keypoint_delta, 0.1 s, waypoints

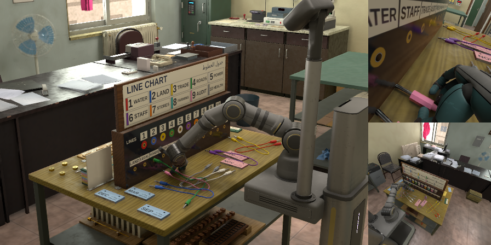R -42 943 2075, -36 86 35, 70 0 72, 15, tips 14 20 90, 14 58 92, 6 37 62. Base. Camera 942, 0 32 95, 100 1 0

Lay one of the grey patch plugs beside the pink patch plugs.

R505500502499499501508499505t499500500i500501499m500500500 B500501500
